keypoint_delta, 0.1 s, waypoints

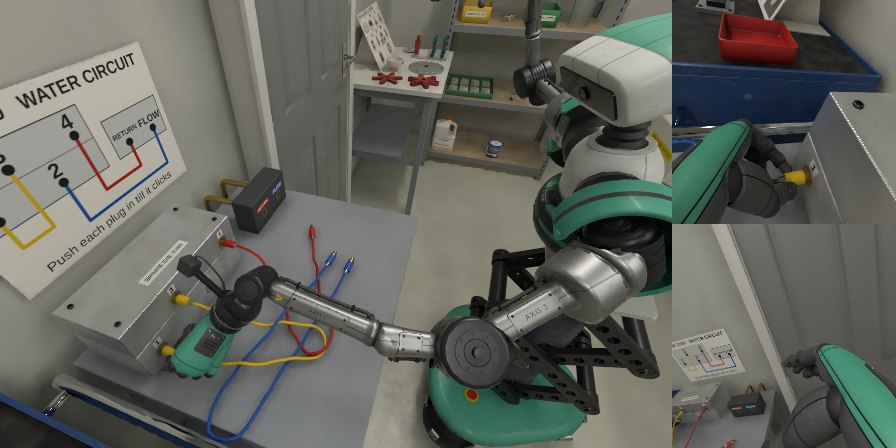R 287 133 930, -55 52 -65, -82 -18 55, 96, tips 15 -12 123, 21 106 124, 4 106 125, -13 107 122, -28 104 102. L -294 563 270, -66 70 28, 26 -14 96, 1, tips 13 -35 124, 16 -59 125, 7 -45 62, -10 -43 56, -22 -42 51. Base. Camera 603, -1 68 73, 100 1 0

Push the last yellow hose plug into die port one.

R501500500500500500500500500 L503500499497500496499499505t504464482i508535480m500500500r500500500l500500500 B500500499
